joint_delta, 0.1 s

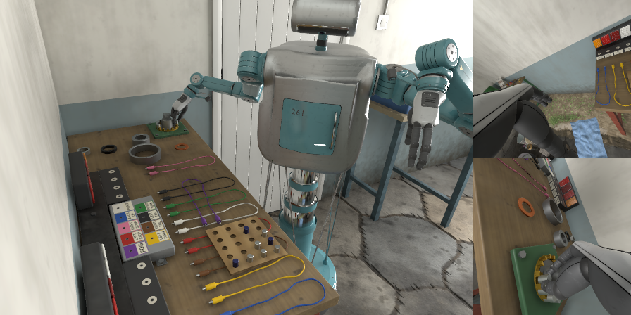R joints -48 5 96 84 87 -68 -86, -143 -660 899, -9 -33 -94, 94 -34 3, 3, tips 15 34 124, 16 59 125, 6 45 64. L joints 83 50 -42 113 65 -107 46, 489 265 1215, 0 0 -100, -100 0 0, 96, tips 15 12 123, 21 -106 124, 4 -106 125. Torso joints 356. Base. Camera 1286 83 1578, -84 -25 -49, -30 95 3

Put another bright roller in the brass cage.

R501500499498500501498497t501510496i502490497m500499501 B500500500
